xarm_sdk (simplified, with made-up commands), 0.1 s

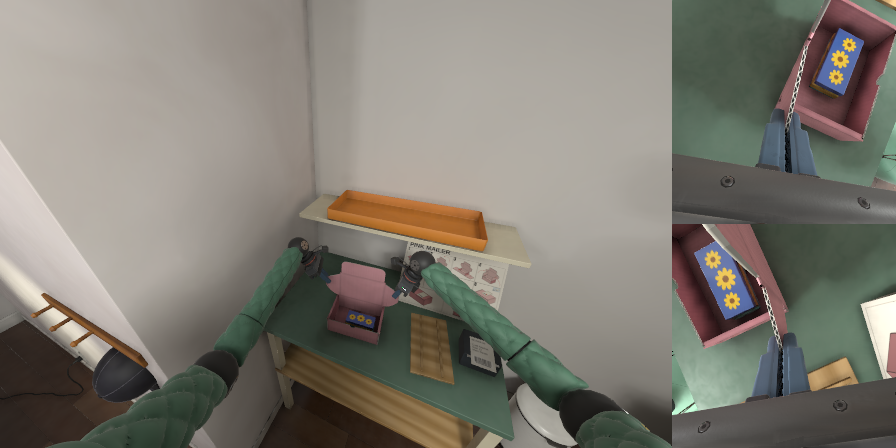R 852 -189 171, 14 31 -94, 89 -45 -2, 2. L 924 98 164, -3 -59 -81, -100 2 2, 2. Base. Camera 159 5 909, 86 6 -51, 7 -100 0
right.set_servo_cartesian([852.2, -188.9, 171.0, -178.9, -20.0, 63.0])
right.set_gripper_position(16)
left.set_servo_cartesian([923.8, 97.8, 164.5, 178.7, -36.3, -90.5])
left.set_gripper_position(16)
base.move(0.0, 0.0, 0.0)

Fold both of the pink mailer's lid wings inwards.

right.set_servo_cartesian([845.5, -184.1, 170.9, -178.7, -19.2, 52.9])
right.set_gripper_position(1)
left.set_servo_cartesian([913.8, 96.5, 164.2, 178.7, -36.6, -80.4])
left.set_gripper_position(0)
